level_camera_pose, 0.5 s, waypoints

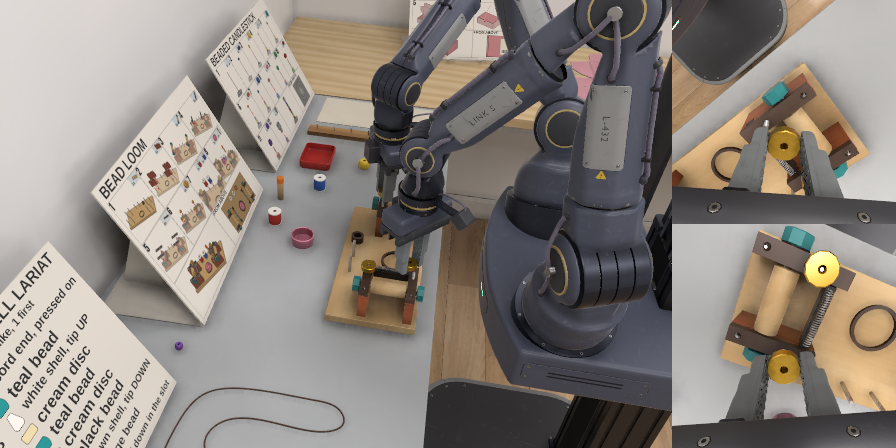R 126 699 1004, 0 100 0, 27 0 -96, 26. L 153 689 781, 0 100 0, -81 0 -59, 26. Base. Camera 813, 3 62 79, 100 -4 0
R531675501500600500527500404026 L538672445500600500419500441026 B500500500

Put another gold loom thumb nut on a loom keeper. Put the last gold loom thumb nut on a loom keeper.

R531675501500600500526500403000 L542675448500600500456500410000
